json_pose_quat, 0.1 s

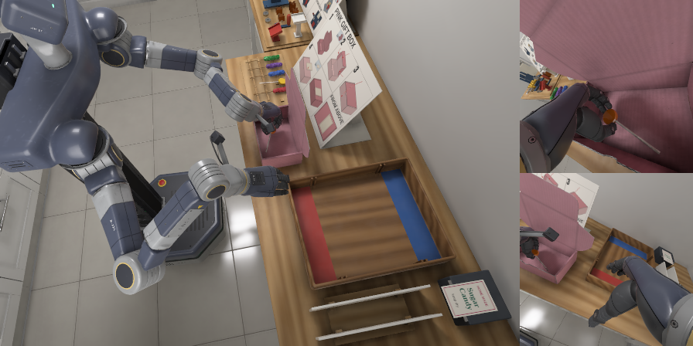R 496 -281 1053, -2 26 -97, 100 8 0, 96, tips 15 -12 123, 21 106 124, 4 106 125, -13 107 122, -28 104 102. L 555 10 896, 1 1 -100, -78 -63 -1, 28, tips 15 -24 124, 23 -67 125, 6 -67 126, -10 -43 56, -22 -41 51. Base. Camera 493 -647 1798, 0 47 -88, 99 -10 -5
{"right": {"position": [0.496, -0.281, 1.053], "rotation": [0.096, -0.673, -0.728, -0.088], "gripper": 0.096, "thumb": [0.015, -0.012, 0.123], "index": [0.021, 0.106, 0.124], "middle": [0.004, 0.106, 0.125], "ring": [-0.013, 0.107, 0.122], "little": [-0.028, 0.104, 0.102]}, "left": {"position": [0.555, 0.010, 0.896], "rotation": [0.004, -0.903, 0.429, -0.003], "gripper": 0.028, "thumb": [0.015, -0.024, 0.124], "index": [0.023, -0.067, 0.125], "middle": [0.006, -0.067, 0.126], "ring": [-0.010, -0.043, 0.056], "little": [-0.022, -0.041, 0.051]}, "base": [0.000, 0.000, 0.000]}

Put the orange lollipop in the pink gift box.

{"left": {"position": [0.556, 0.010, 0.875], "rotation": [0.004, -0.903, 0.430, -0.004], "gripper": 0.013, "thumb": [0.016, -0.034, 0.122], "index": [0.023, -0.064, 0.124], "middle": [0.006, -0.061, 0.124], "ring": [-0.010, -0.042, 0.056], "little": [-0.021, -0.041, 0.051]}}
